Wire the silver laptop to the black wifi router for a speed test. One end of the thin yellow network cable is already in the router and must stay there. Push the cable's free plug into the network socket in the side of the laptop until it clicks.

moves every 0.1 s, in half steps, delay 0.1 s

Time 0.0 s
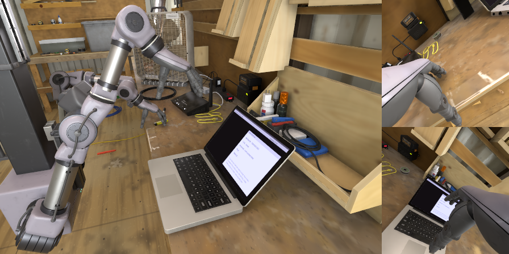C527 R492555412500600500597500523096t515488623i526605624m505606625r484606622l460602603e422571392 L450631513500600500403500477096t515512623i526395624m505394625r484394622l460398603e347572520

hold
R500496500e500496500 L500496500
R500488500e500488500 L500486500e500488500
R500474500e500474500 L500474500e500474500
R500462500e510468501 L500464500e500462500
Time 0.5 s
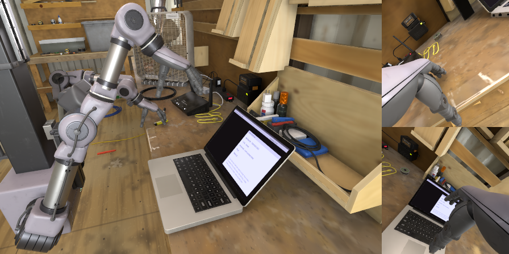C527 R492554412500600500597500523096t515488623i526605624m505606625r484606622l460602603e423570392 L450629513500600500403500477096t515512623i526395624m505394625r484394622l460398603e347571520

R502450500e520470504 L500452500e500456498
R502444502e514464503 L500444500e500452496
R500444500e504456500 L500446500e500452496
R502450500e498454500 L500454500e500454500
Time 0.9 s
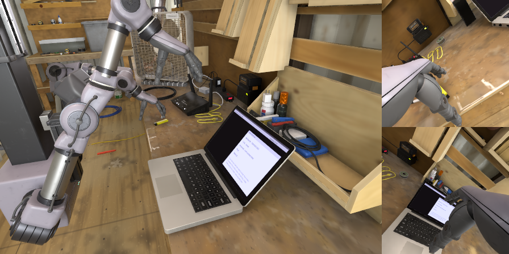C527 R492545412501600500597499523096t515488623i526605624m505606625r484606622l460602603e425563393 L450619513500600500403500477096t515512623i526395624m505394625r484394622l460398603e347562519

R502452502e498456500 L500456500e500456500
R502450502e498454500 L500454500e500454500
R502448502e498454500 L500452500e500454498
R502454500e500456500 L500456500e500456500
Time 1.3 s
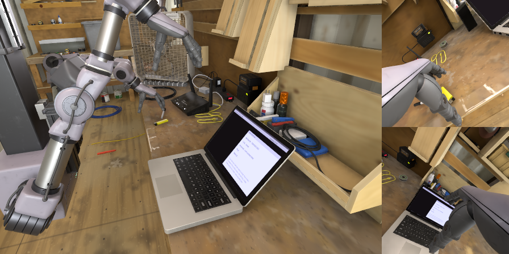C527 R492533412501600501597499523096t515488623i526605624m505606625r484606622l460602603e425553393 L450608513500600500403500477096t515512623i526395624m505394625r484394622l460398603e347552519

R502450500e500454500 L500452500e500454500
R502450502e500454500 L500456500e500454500
R502450502e500456500 L500456500e500456500
R502452502e500456500 L500456500e500456500
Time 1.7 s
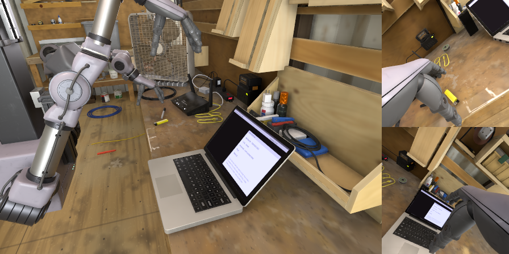C527 R492523412501600501597499523096t515488623i526605624m505606625r484606622l460602603e425543393 L450598513500600500403500477096t515512623i526395624m505394625r484394622l460398603e347542519

R502458500e498454500 L500460500e502456502
R502470500e480448496 L500472500e502464504
R502484500e480466496 L500486500e502480502
hold
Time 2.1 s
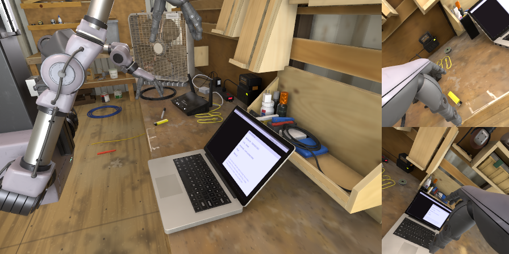C527 R492516412500600500597500523096t515488623i526605624m505606625r484606622l460602603e424533392 L450591513500600500403500477096t515512623i526395624m505394625r484394622l460398603e347533520

L500498500
hold
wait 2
Lm500502500
Lm500519499r501511501l500502501
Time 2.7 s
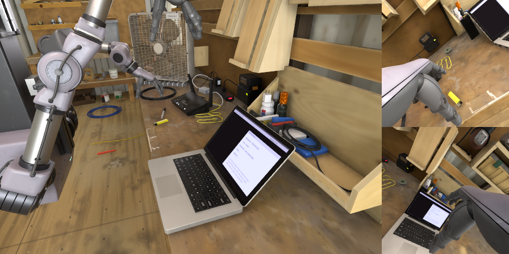C527 R492516412500600500597500523096t515488623i526605624m505606625r484606622l460602603e423531392 L450591513500600500403500477096t515512623i526395624m505394625r484394622l460398603e347532520

Lm500544485r504542494l505524507
Lm500556462r505563467l511553495
Li500501500m500543456r504552447l512561467
Lm500519467r501525456l508540453
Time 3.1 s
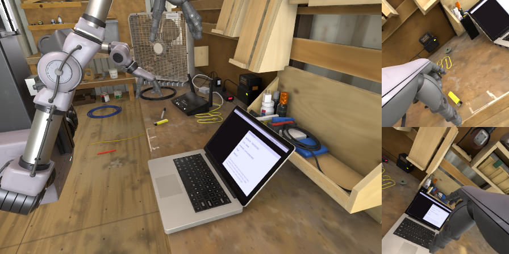C527 R492516412500600500597500523096t515488623i526605624m505606625r484606622l460602603e423531392 L450591513500600500403500477081t515512623i526395624m505437611r488435615l466423610e347532520

Lm500505486r500505477l502512464
Li500499500m500501493r500501493l499499484
Lm500500495r500500495l500499494
B500496495
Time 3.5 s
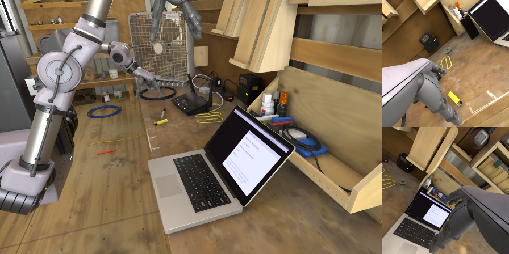C527 R492516412500600500597500523096t515488623i526605624m505606625r484606622l460602603e423531392 L450591513500600500403500477072t515512623i526395624m505457577r489461569l473462562e347532520

Lm500500499 B500485482
Ll500500499 B499469465
R502498494 B497455450
B496445438
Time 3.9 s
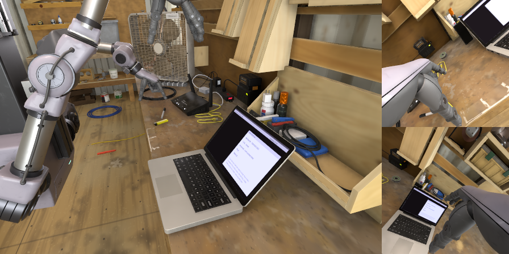C527 R493516396500600500599500516096t515488623i526605624m505606625r484606622l460602603e422531383 L458590500500600500401500484072t515512623i526395625m505457574r489460567l473462560e353532515

B496441432
B495440431
B496445437
B497453447
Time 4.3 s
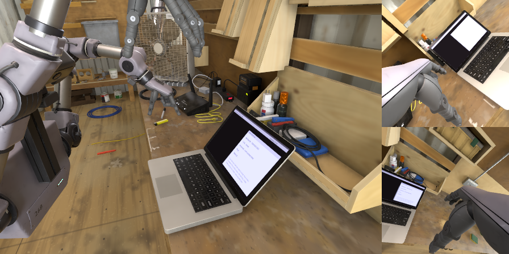C527 R490515351500600500600500499096t515488623i526605624m505606625r484606622l460602603e418531348 L474591459500600500400500501072t515512623i526395625m505457575r489460567l473462560e375532490

B498466461
B499481478
hold
hold
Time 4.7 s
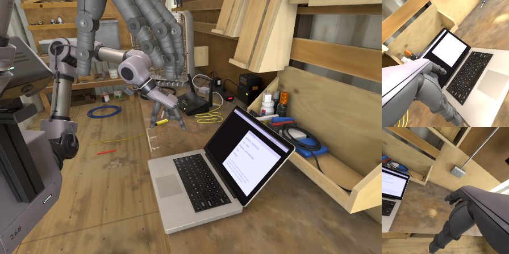C527 R483515319500600500599500486096t515488623i526605624m505606625r484606622l460602603e411531326 L480591429500600500401500514072t515512623i526395625m505457575r489460567l473462560e386532473

hold
hold
hold
hold
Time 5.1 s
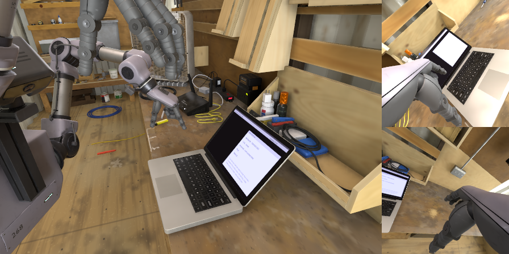C527 R483516321500600500599500487096t515488623i526605624m505606625r484606622l460602603e411531327 L480591430500600500401500514072t515512623i526395625m505457575r489460567l473462560e386532473

hold
L510506519498490500500t500499500i500502500
L521514542498478502500t500496501i500505501
L531520562496466504500t500492501i499508501
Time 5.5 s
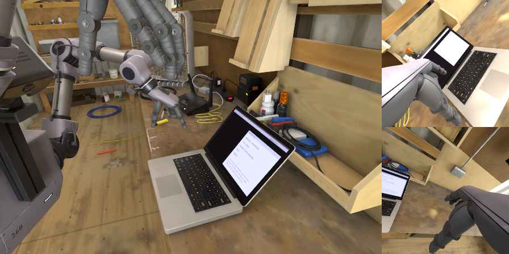C527 R483516321500600500599500487096t515488623i526605624m505606625r484606622l460602603e411531327 L481591433500600499400500509070t515511623i526397625m505457575r489460567l473462560e386533474

L536522573496460504500t500490501i499509501
L541526583496454502500t500489500i499510500
L543528587496452502500t500489497i499510496
L543530591496450502500t500489491i499511491
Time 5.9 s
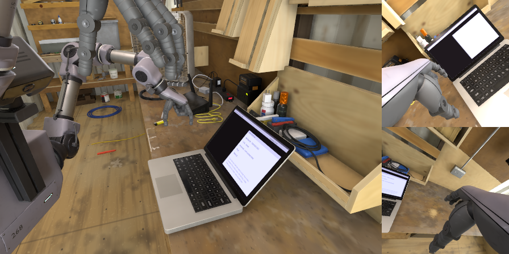C527 R483516321500600500599500487096t515488623i526605624m505606625r484606622l460602603e411531327 L489596448498600495402497479052t515500624i525408626m505457575r489460567l473462560e392537480

L541530591496448500500t500489487i499510487
L541530591496448498500t500490487i499510488
L539530591496450498500t500490491i499509492
L539530591498450498500t500490496i499510496
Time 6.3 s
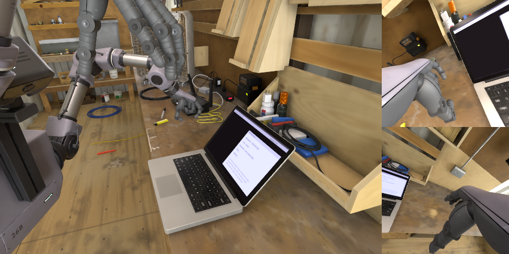C527 R483516321500600500599500487096t515488623i526605624m505606625r484606622l460602603e411531327 L498603467500599490417495445031t515485611i524423612m505457575r489460567l473462560e400543484

L537532589498450498500t500490499i499509499
L537532589498450496500t501494499i500506498m500500499r500500499l500500499
L535530588498450494500t500501500i500500501l500501500
L533532588498450494500t500501500i500501500l500501500
